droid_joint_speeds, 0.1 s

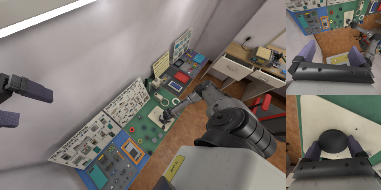R joints 17 55 -90 93 29 -40 126, 190 -342 33, -2 2 -100, 85 52 0, 78. L joints 106 31 -76 97 121 -100 58, 460 84 753, -16 -22 -96, -26 -93 26, 94. Torso joints 605. Base. Camera 203 -46 972, 31 -34 -89, -74 -68 0

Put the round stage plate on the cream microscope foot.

[0.01, 0.00, -0.01, 0.00, 0.00, 0.00, 0.00, 0.30, 0.00, 0.00, 0.00, 0.00, 0.00, 0.00, 0.00, 0.00, 0.000, 0.000, 0.000, 0.00]
